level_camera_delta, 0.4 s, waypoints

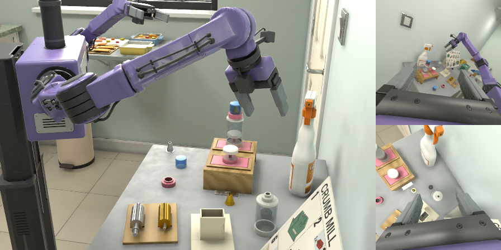R 173 355 895, 41 89 18, 78 -24 -57, 75. L -119 259 1517, 58 7 -81, -79 -21 -58, 94. Base. Camera 662, 0 40 91, 100 0 0

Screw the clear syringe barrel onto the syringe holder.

R515681466479503549500 L500500500 B500500500
